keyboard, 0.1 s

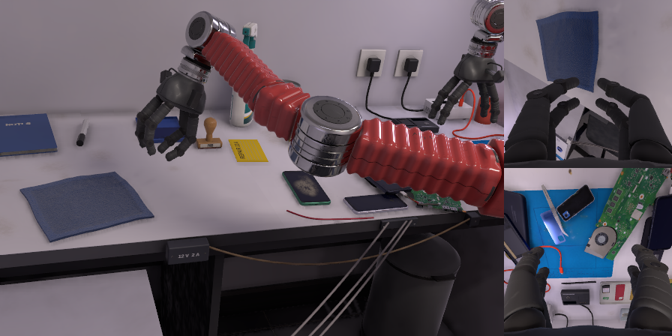R 549 451 1279, 0 100 0, -95 0 -31, 126, tips 18 -74 147, 18 74 147, -18 74 147, -18 -74 147. L -135 481 1018, -36 90 -24, 75 43 50, 26, tips 18 21 146, 18 -21 147, -18 -21 147, -18 21 147. Camera 1358, 4 45 89, 100 -10 0

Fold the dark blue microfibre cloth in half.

R> f1 L> f3 x1
